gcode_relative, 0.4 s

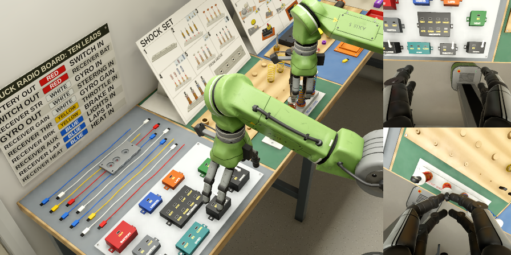R 506 -90 113, 1 0 -100, 53 -85 0, 6, tips 18 -11 147, 18 12 147, -18 10 147, -18 -7 147. L 472 311 152, 0 0 -100, 0 -100 0, 126, tips 18 74 147, 18 -74 147, -18 -74 147, -18 74 147. Base. Camera 117 815 910, 49 -54 -69, -79 -61 -8

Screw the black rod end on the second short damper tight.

T1 G91 G1 X0.1 Y14.7 Z0.3 A-0.1 B0.0 C-49.0 S0.0
T1 M100 (thumb) -0.1 13.5 -5.8
T1 M100 (index) 0.0 -20.1 -8.9
T1 M100 (middle) 0.0 -17.2 -9.9
T1 M100 (ring) 0.0 17.3 -10.3
